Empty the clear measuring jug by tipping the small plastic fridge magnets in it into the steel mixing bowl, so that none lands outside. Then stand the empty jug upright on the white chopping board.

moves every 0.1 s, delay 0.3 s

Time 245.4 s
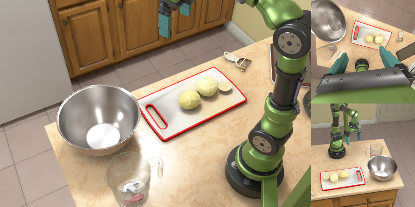C550 R512630434498600508555494584094e568596380

hold
R499501497500499500500
R498502491500498501500
R497505481500496501500
R495508470500494502500
R493511460500492503500
R492513452500490504500
R491515448500488504500
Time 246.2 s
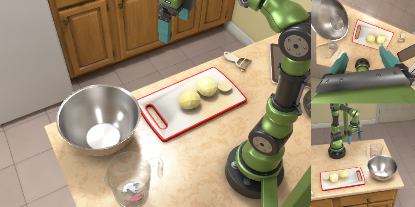C550 R511631428497600508551495586094e570596378

R490517447501488504500
R490518448500488504500
R490518448500487505492
R490520449500486505500
R489521449500485505500
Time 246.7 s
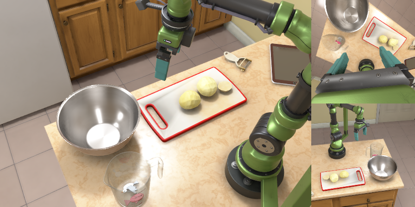C550 R506639401488599507533497594094e582596368

R489523450500484506500
R489525451500483506493
R489526453500483506500
R489527457500482507493
R489528462500481507500
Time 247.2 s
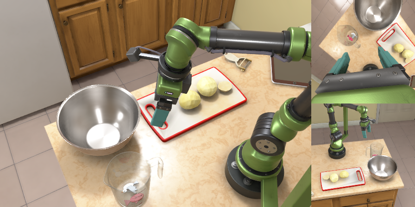C550 R500651374477597503506498600080e590598364

R489529467500481506493
R489530472500482506500
R490530477500482507493
R492528484500483507500
R493524490500485505493
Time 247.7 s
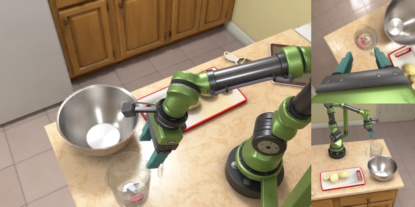C550 R494666353467594495473496596065e589597366

R495518495500489504500
R497512497500493503496
R498506499
hold
hold
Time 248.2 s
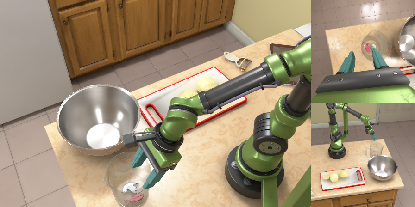C550 R490679347460591485450492586047e583596369

R500501500
R499506499
R497512498500500500495
R495522498
R493530497500501500493
R493532497
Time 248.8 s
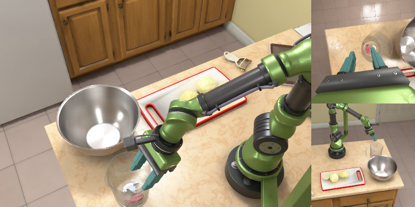C550 R489681346460590485448491585047e582596369

R494529497500501500494
R495523498
R496518498500500500496
R497512499
R498508499
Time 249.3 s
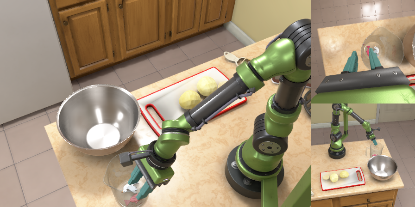C550 R486695345460590485450491586034e568596372

hold
hold
hold
R500500501500500500493
hold
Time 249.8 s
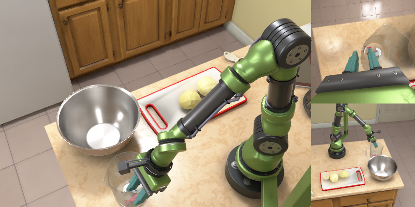C550 R485701344460590485449492586030e561596374

hold
hold
R500500500500500500493
hold
R500500500500500500493
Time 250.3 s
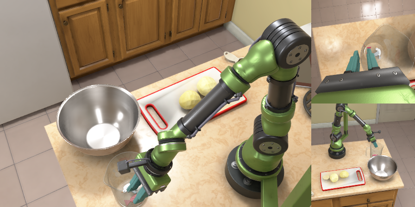C550 R485701344460590485450492586023e561596374

hold
R500500500500500500496
hold
R501501499500500500497
R501501499500500500497
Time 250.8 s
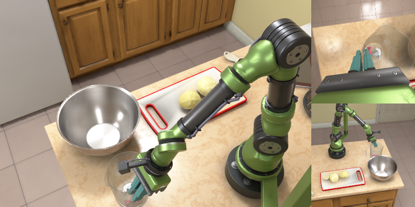C550 R485701344460590486450491586010e561596374

R500497500499500500497
R500492500499500499497
R499484500500500499497
R499477500500500500497
R500476500500500501497
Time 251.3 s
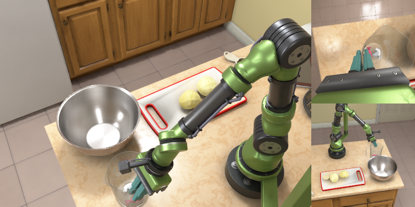C550 R485700344459590485449491586010e562596373

R500481499500500500497
R500489500500500500497
R500495500500500500497
R500499500500500500497
R500500500501500501497
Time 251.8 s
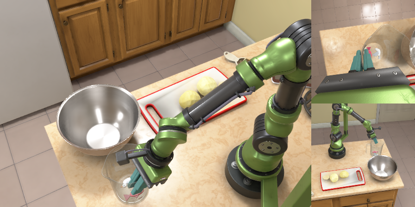C550 R485690344460590485449492586009e570596372

R500500500501500501497
R500499500500500500497
R500499500500500500497
R500500501501500500497
R500500500501500500497
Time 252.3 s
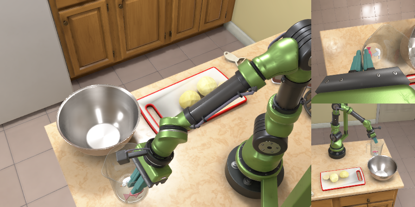C550 R485690344459590485449491586009e571596371

R500499500500500500497
R500499500500500500497
R500500501500500500497
R500500500500500500497
R500500500500500500497
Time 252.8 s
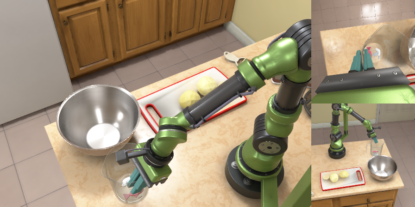C550 R485690344460590485449491586009e570596371

R500496500500500500497
R499490501500500500497
R498480503498501500497
R496469505496502499497
R492458508493503498497
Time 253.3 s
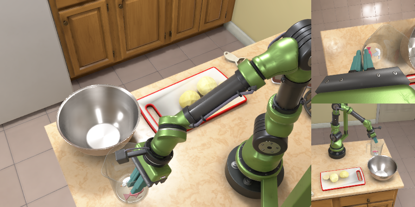C550 R485689344460590485449492586009e570596372

R488452511490504496497
R485453516487504495497
R481457521485504495497
R478466525483504496500
R478475526482504496500
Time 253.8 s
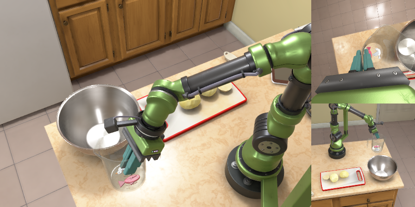C550 R481669348463590475454506589009e576596371

R479483527482503495497
R480488526482502495497
R482493525481502496497
R484497524481503496497
R485500523481502496497
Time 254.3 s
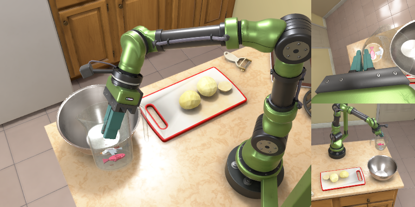C550 R470654362469580449461538584009e565596376

R487502522482502496497
R489504521482502496497
R490505519481501496497
R492506517481501496497
R494507516481501496497
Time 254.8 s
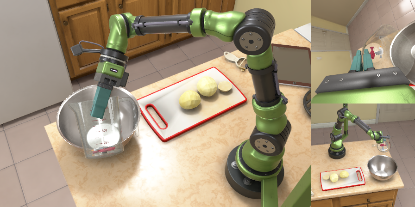C550 R462654375471560425468568567009e549601388

R495509515481500496497
R496511515481500496497
R497511515481500496497
R497510516482500496497
R497509516483500496497
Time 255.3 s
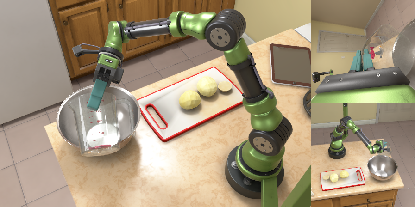C550 R458658384474532409475589538009e538610401

R497507515484500497497
R497505514484500497497
R497504514485501497497
R497502514486501497497
R497502514486500497497
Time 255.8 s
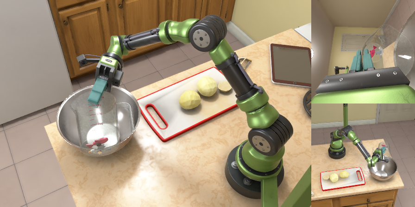C550 R457663392476503403481598508009e531622414

R497501514486500497497
R497501514486500497497
R497499514486500497497
R497499513487500497497
R498499511489500498497
